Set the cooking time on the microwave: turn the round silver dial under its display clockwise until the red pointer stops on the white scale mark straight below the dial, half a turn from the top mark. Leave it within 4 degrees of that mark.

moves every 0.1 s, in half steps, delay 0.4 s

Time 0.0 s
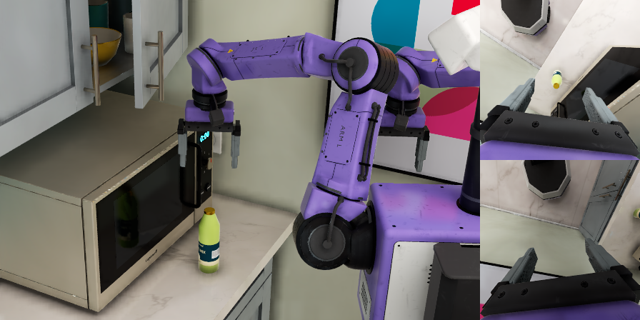C526 R593687626500600500400500500094e664620584 L495683615500600500400500500094e562611567

hold
L503508510504496504500
L508518527509488509500
L515534552519476516500e522504496
L523548574530464519500e519500488
L529556595543452518500e512496483
L532560609553442513500e505496488
L533556616562436506500e495496493
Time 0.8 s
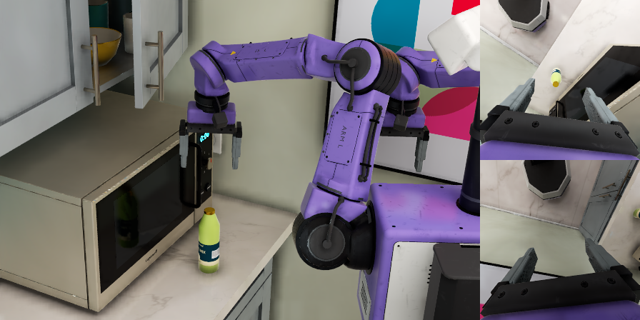C526 R592687626500600500400500500094e664620584 L496685619495600504400496494094e564612567

L533550616569436496500
L530540605569440488500
L524530593568446482500
L517522576562452480500
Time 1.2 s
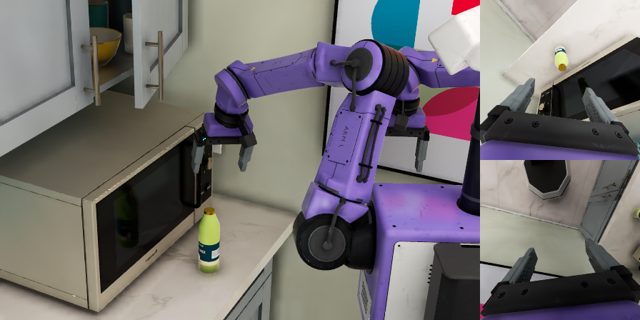C526 R593687626500600500400500500094e664620584 L501696637481594528408494461094e565611566

L512518561554460481500
L508516549546464480500
L508512545544468480494
L508508545548468478500
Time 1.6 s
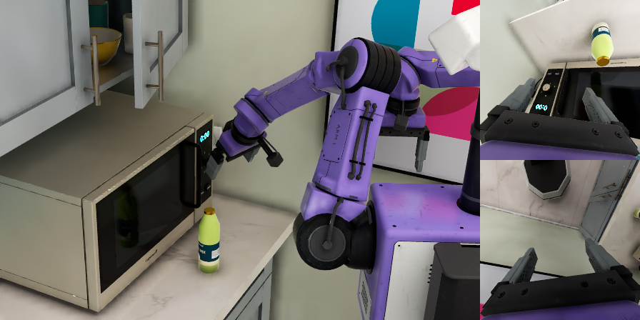C526 R593687626500600500400500500094e664620584 L506702654474579556427522435094e559610567

L510506549555466475494
L507508553563460468500
L507510555572452462493e404582557
L503514553580446457500e446584583
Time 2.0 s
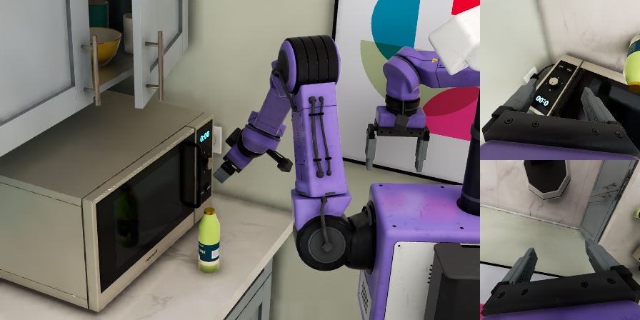C526 R593687626500600500400500500094e664620584 L508705662470565569445548431088e528611564

L500516548586440456494
L496520540589436454500
L495524532588432456493
L494528522588430458500
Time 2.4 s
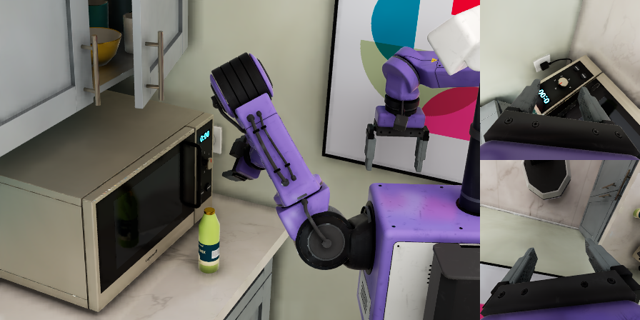C526 R592687626500600500400500500094e664620584 L508707672460542582476581447075e508624572

L493532511588428460500
L494532503580434465500
L494528497567444472500
L494522495548460480500
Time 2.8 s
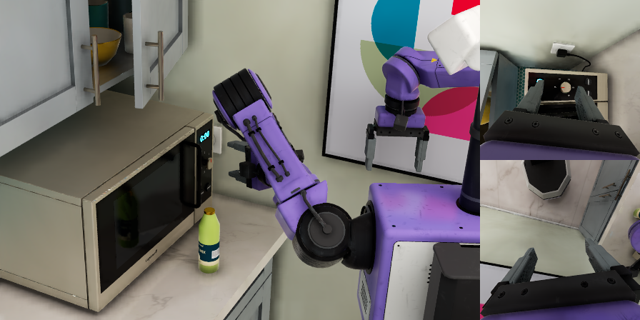C526 R592687626500600500400500500094e664619584 L507710678435513575514599495062e514638592

L496514496531474487500
L498508496517486492500
hold
hold
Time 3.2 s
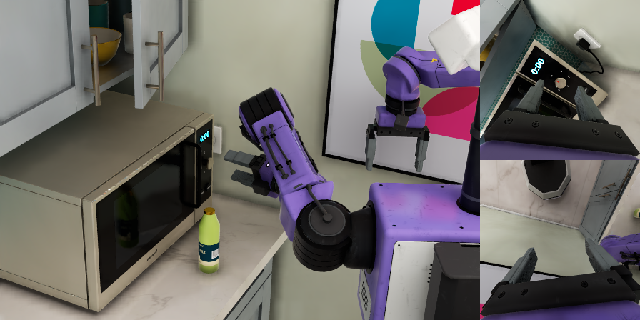C526 R593687626500600500400500500094e664620584 L506715679413501550525587543062e525652604

L498500502502500500500
L487500507510500497500
L473500512519498492500
L460502516527498486500
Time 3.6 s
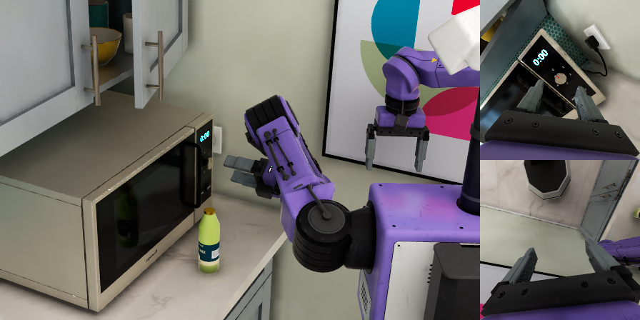C526 R592687626500600500400500500094e664620584 L506716678410500544526582551062e526654605

L456502518532498483500
L456502520536500483500
L460500518536500483489
L466500515536500483500
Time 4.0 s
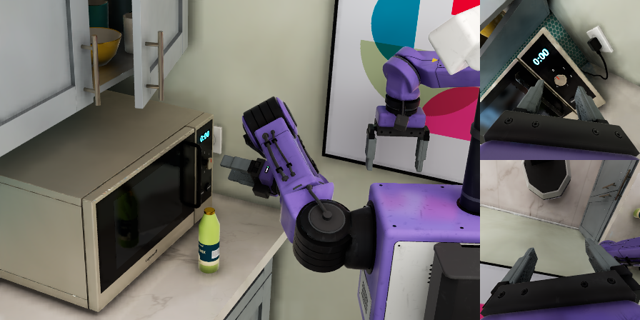C526 R593687626500600500400500500094e664620584 L502716680410500544528576559062e524656605

L473498514536500483496
L481500508529500487500
L485500507523500490500
L494500503513500493500
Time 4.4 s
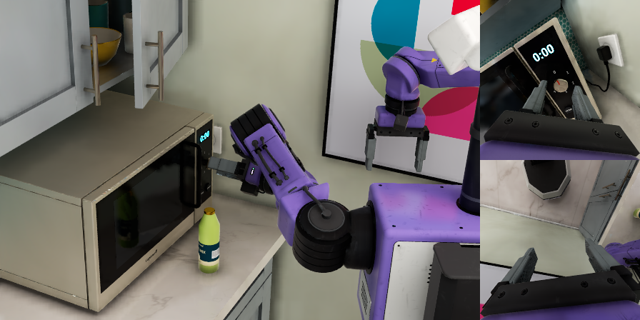C526 R592687626500600500400500500094e664620584 L495717683410500543535558573051e518659604

L498500502506500497500
hold
L500500498500500500460
L500500498500500500460
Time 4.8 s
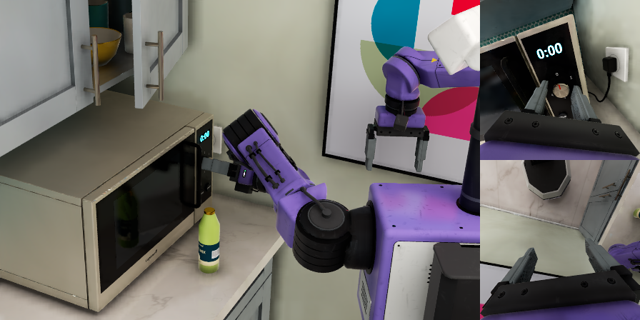C526 R592687626500600500400500500094e664620584 L492717684410500543538544581046e516661603

L500498500500500500465
hold
L500498498498500502500
L500498498483500508500
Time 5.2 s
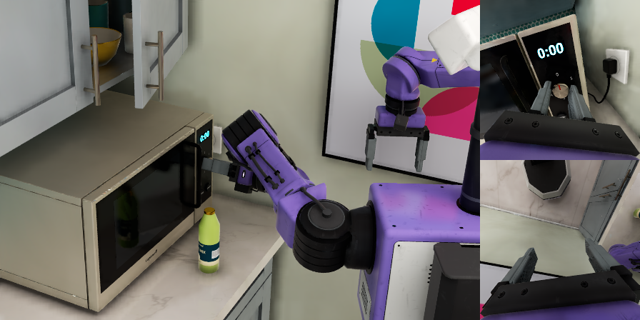C526 R592688627500600500400500500094e664620584 L492717685410500543539543581030e516661603

L500498498464500517500
L500498498439500528500
L500498498418500539500
L500498498401500547500
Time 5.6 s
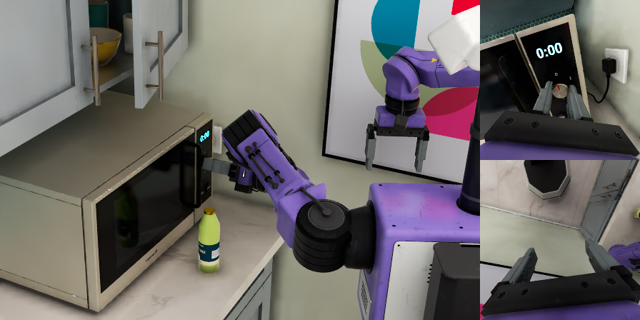C526 R592687626500600500400500500094e664620584 L492717685410500543538546580030e516661603

L500498498393500550500
L500498498391500552500
L500500498391500552500
L500500498389500552500
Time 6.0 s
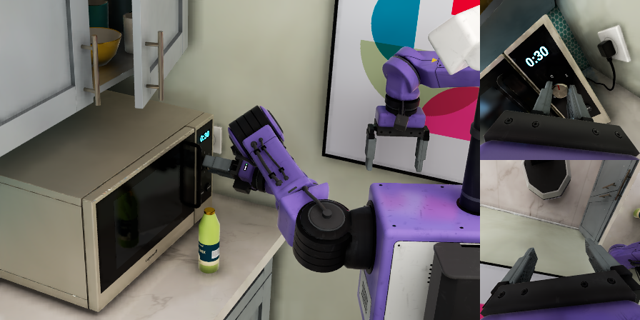C526 R593687626500600500400500500094e664620584 L492717685410500543525582552030e520659604

L500500498389500552500
L500500498389500552500
L500500498389498550500
L500502498389498550500
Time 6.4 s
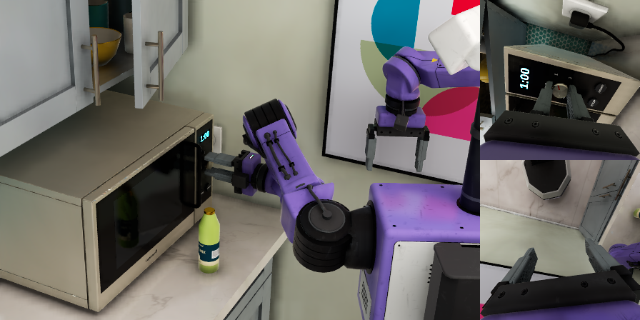C526 R593687626500600500400500500094e664620584 L492717685410499543494599490030e527655606

L500502498389498550500
L500502496389498550500
L498502496391496550500
L498502496397496547500
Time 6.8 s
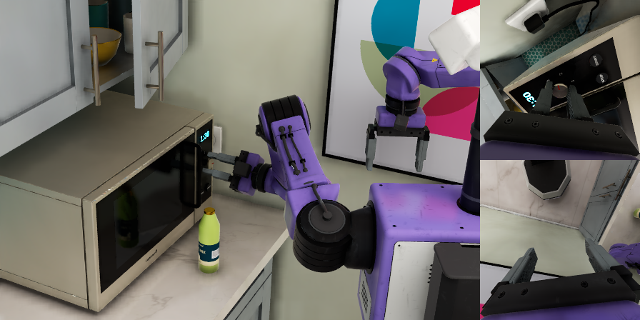C526 R593687626500600500400500500094e664620584 L492716685410499544466565432030e534653607

L498502496408496544500
L498502496426496535500
L498502496445496525500
L498502496468496515500
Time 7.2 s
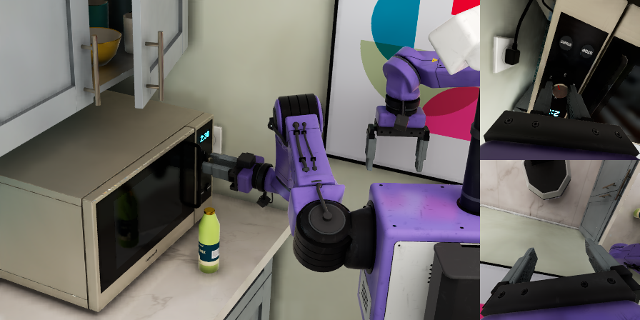C526 R593687626500600500400500500094e664620584 L492716685410499544456499410030e540652607

hold
hold
hold
L499502494500496500511
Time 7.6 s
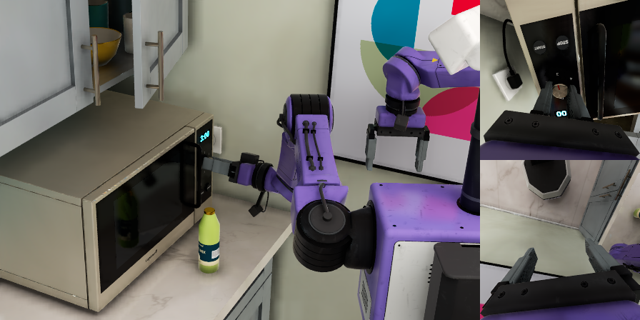C526 R593687626500600500400500500094e664620584 L492716685410500544460459418030e544651607

hold
hold
hold
L504500500502500500514
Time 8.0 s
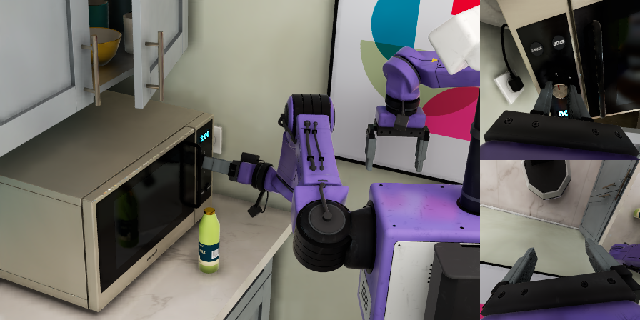C526 R593687626500600500400500500094e664620584 L492716685410500544460457419035e544651607

L514500495504500498500
L529500487509500495500
L548500476519500490500
L561498470532500485500
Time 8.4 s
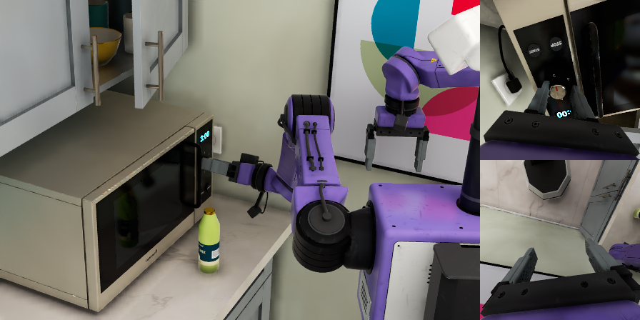C526 R592687626500600500400500500094e664620584 L492717684410500543461457418055e544652607

L565498470538500483500
L561500472538500483500
L546500476529500487500
L534500483521500490500
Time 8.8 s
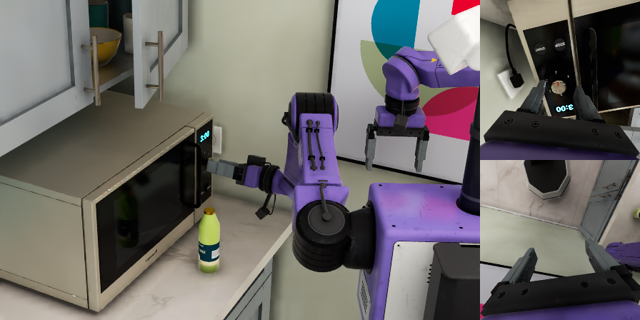C526 R592687626500600500400500500094e664620584 L499717681410500543459467415055e547650607

L519500490513498495500
hold
hold
hold
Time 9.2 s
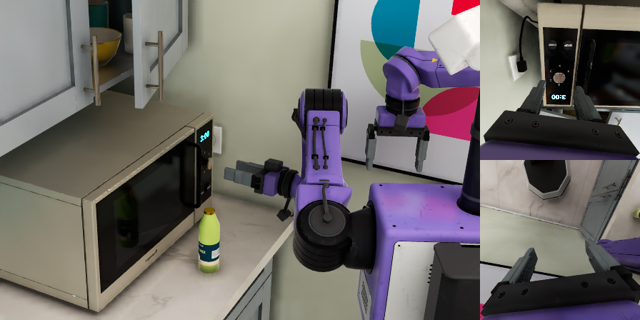C526 R593687626500600500400500500094e664620584 L508717677410500543457488411055e550647606

hold
hold
hold
hold
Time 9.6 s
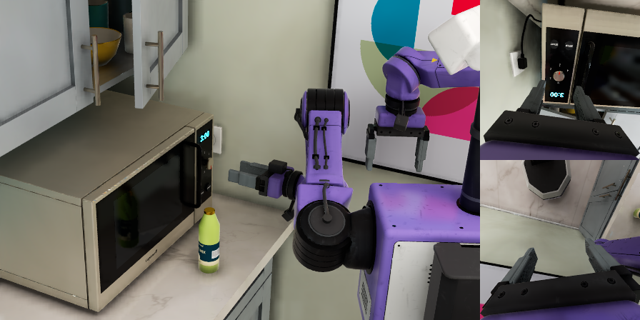C526 R593687626500600500400500500094e664620584 L509717676410499543458491410055e551648606

hold
hold
hold
hold
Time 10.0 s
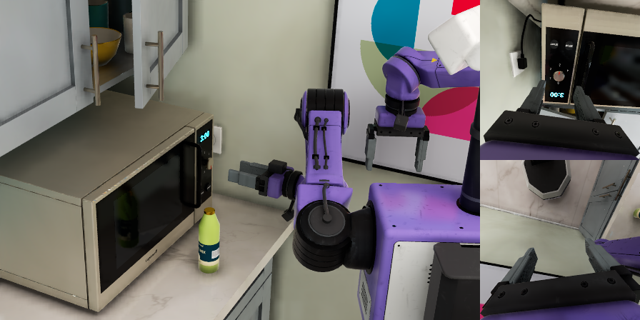C526 R592687626500600500400500500094e664620584 L509717676410499543458491410055e551648606

hold
hold
hold
hold
